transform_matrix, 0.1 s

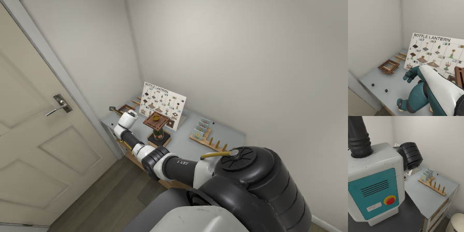R 704 -186 926, 51 29 -81, 50 -87 0, 52, tips 15 13 124, 24 80 125, 6 80 125, -10 40 66, -21 39 60. Base. Head -41 46. Camera 53 -56 1559, 52 -46 -72, -66 -75 0
matrix: 0.703 0.499 0.507 0.704 0.405 -0.867 0.292 -0.186 0.585 0.000 -0.811 0.926; gripper: 0.052; thumb: 0.015 0.013 0.124; index: 0.024 0.080 0.125; middle: 0.006 0.080 0.125; ring: -0.010 0.040 0.066; little: -0.021 0.039 0.060
base: 0.000 0.000 0.000
head: -0.718 0.802

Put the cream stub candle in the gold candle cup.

matrix: 0.703 0.499 0.507 0.703 0.405 -0.867 0.292 -0.186 0.585 0.000 -0.811 0.909
